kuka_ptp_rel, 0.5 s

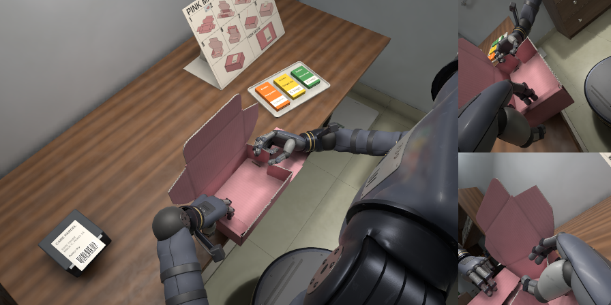R joints -12 20 -13 78 140 -56 -56, 390 -108 854, 2 100 -6, 96 0 30, 30, tips 20 28 123, 24 73 125, 7 73 125, -10 41 64, -21 39 58. L joints 8 36 -30 109 66 -74 -57, 370 136 844, 0 0 -100, -1 100 0, 46, tips 15 -28 124, 24 -89 125, 6 -89 125, -10 -40 66, -21 -39 60. Torso joints 789. Base. Camera 136 355 1648, 36 -43 -83, -78 -63 -2

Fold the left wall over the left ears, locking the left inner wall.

R: GRIP(36.4)
L: PTP_REL {A1 0.32, A2 -0.27, A3 -0.14, A4 -0.10, A5 -0.14, A6 -0.19, A7 0.22}
L: GRIP(41.3)
L: SET_thumb({thumb_x 0.1, thumb_y -2.7, thumb_z 0.0})
